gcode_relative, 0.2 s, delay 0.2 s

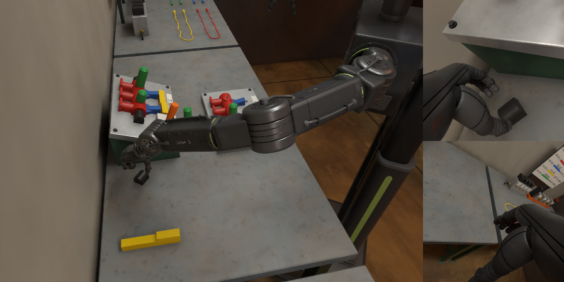R 411 -339 277, 0 0 -100, 100 0 0, 81, tips 13 -10 103, 18 89 104, 3 90 105, -11 90 102, -24 88 86. L 605 464 56, 0 0 -100, -100 5 0, 45, tips 13 -11 105, 20 -68 106, 6 -68 105, -9 -33 56, -18 -33 50. Base. Camera 155 949 749, 29 -67 -68, -91 -40 0

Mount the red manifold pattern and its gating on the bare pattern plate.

T2 G91 G1 X0.2 Y1.3 Z-8.2 A0.0 B0.0 C0.0 S44.3
